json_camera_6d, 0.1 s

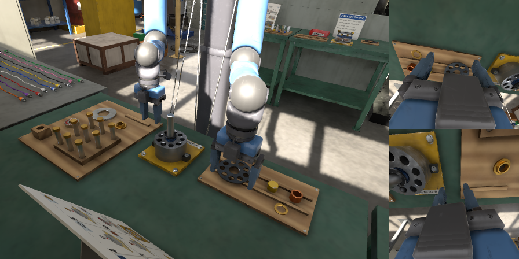R -155 -44 846, -4 83 55, -90 -27 34, 43. L 97 113 600, -5 83 55, -83 -34 43, 94. Base. Camera 516, 5 -83 -55
{"right": {"position": [-0.155, -0.044, 0.846], "rotation": [-0.435, 0.480, -0.761, -0.899, -0.270, 0.343], "gripper": 0.043}, "left": {"position": [0.097, 0.113, 0.600], "rotation": [-0.549, 0.436, -0.713, -0.834, -0.340, 0.434], "gripper": 0.094}, "base": [0.000, 0.000, 0.000]}

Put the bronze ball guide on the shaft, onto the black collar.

{"right": {"position": [-0.201, -0.045, 0.867], "rotation": [-0.473, 0.466, -0.748, -0.880, -0.295, 0.373], "gripper": 0.043}, "left": {"position": [0.097, 0.114, 0.600], "rotation": [-0.549, 0.436, -0.713, -0.834, -0.340, 0.434], "gripper": 0.094}, "base": [0.000, 0.000, 0.000]}
